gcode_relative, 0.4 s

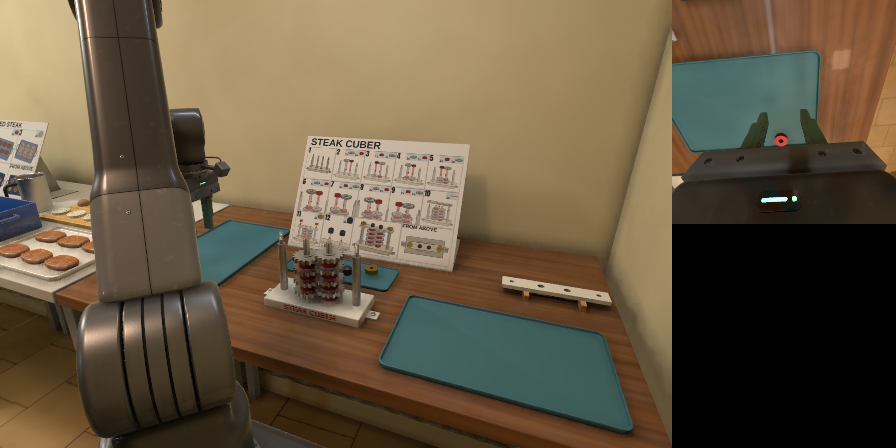R 498 352 103, 0 0 -100, -100 -1 0, 46. Base. Camera -153 -271 443, 85 37 -37, 40 -92 -1

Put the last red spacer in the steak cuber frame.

G91 G1 X9.2 Y79.1 Z-35.5
